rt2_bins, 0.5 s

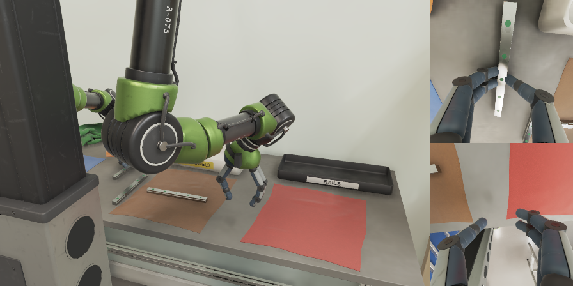R 299 -266 102, 0 -1 -100, -2 -100 1, 49, tips 0 -34 146, 12 33 147, -12 32 147. L 539 212 18, -1 0 -100, -4 -100 0, 9, tips 0 14 143, 12 -12 146, -12 -12 146. Base. Camera -478 -460 566, 88 30 -37, 32 -95 0

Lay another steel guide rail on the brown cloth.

0 128 128 128 128 128 128 155 128 128 128 128 128 128 128 128 128 124 127 148 128 126 125 255 128 128 128 128 128 128 128 128 128 128 128 128
